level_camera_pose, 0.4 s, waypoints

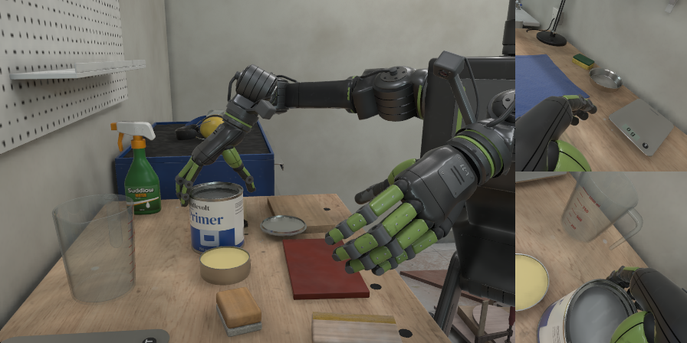R -78 263 776, 10 99 7, -95 11 -30, 96, tips 15 -17 120, 21 117 118, 4 115 120, -13 107 120, -27 99 105. L 102 183 448, -75 58 33, 40 -1 92, 96, tips 15 23 117, 22 -115 118, 4 -117 119, -13 -116 116, -28 -112 97. Camera 370, 0 27 96, 100 1 0
R480566444510599507405511470096t500500500i500500500m500500500r500500500l500500500 L525546362425558533540499592096t500500500i500500500m500500500r500500500l500500500

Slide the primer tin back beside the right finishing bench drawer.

R481566444510599507405512470096t500511503i500494503m500497502r500505499l499507496 L526546362m500499500l500499499
